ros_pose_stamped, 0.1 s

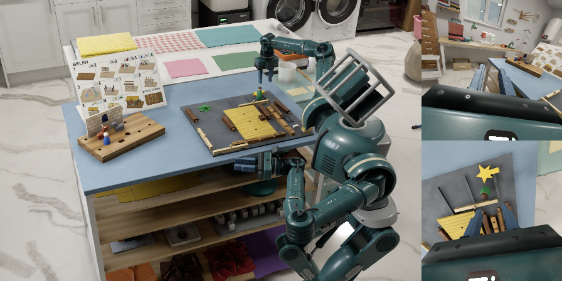R 160 -718 131, 0 0 -100, -98 -18 0, 43. L 454 13 176, 97 -26 0, -26 -97 -1, 30. Base. Camera 785 1409 1225, -14 -82 -55, -99 16 0
right_pose: {position: {x: 0.1596, y: -0.7182, z: 0.1310}, orientation: {x: 0.769, y: -0.639, z: 0.000, w: 0.002}}
right_gripper: {position: 0.0427}
left_pose: {position: {x: 0.4543, y: 0.0132, z: 0.1763}, orientation: {x: 0.699, y: -0.096, z: 0.703, w: 0.088}}
left_gripper: {position: 0.0305}
base: {forward: 0.0000, left: 0.0000, turn_left: 0.000}

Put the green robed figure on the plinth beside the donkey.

right_pose: {position: {x: 0.1659, y: -0.7251, z: 0.1216}, orientation: {x: 0.771, y: -0.637, z: 0.000, w: 0.002}}
left_pose: {position: {x: 0.4544, y: 0.0131, z: 0.1762}, orientation: {x: 0.699, y: -0.096, z: 0.703, w: 0.088}}
